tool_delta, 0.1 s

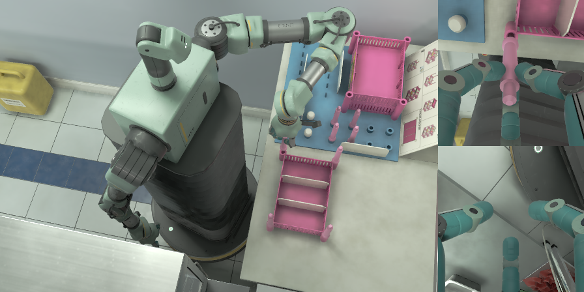R -452 1949 420, 1 100 8, 100 0 -1, 40, tips 0 -28 147, 24 14 147, -24 14 147. L 99 1380 615, -1 100 1, 39 1 -92, 11, tips 0 13 146, 13 -7 146, -11 -7 146. Base. Camera 2428, -8 92 39, 100 8 0

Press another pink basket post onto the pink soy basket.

R500500500500500500501t500500500m500500500 L500499507499500500499t500480488i474516480m527514480 B500500500
